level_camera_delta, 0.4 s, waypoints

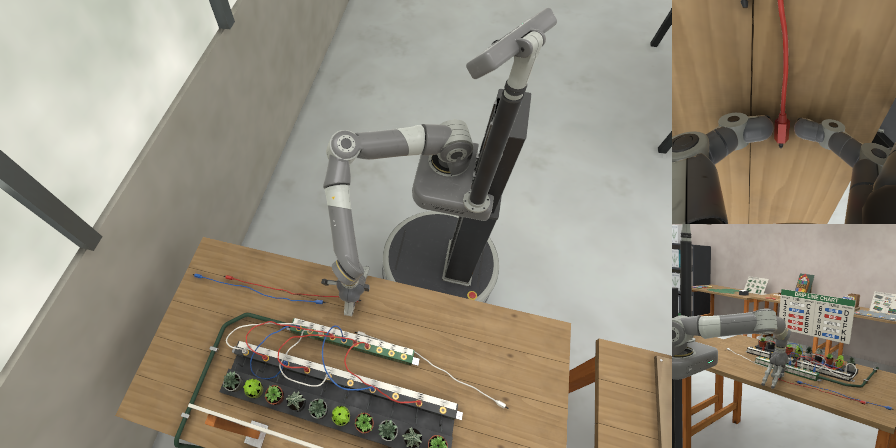R -80 1541 567, 0 100 0, 21 0 98, 20, tips 0 -23 158, 30 124 157, 0 20 160, -30 125 157. Base. Camera 1547, -8 86 50, 100 9 0

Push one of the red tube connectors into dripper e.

R500500500500500500485t500507500i500500500m500491500 B500500500
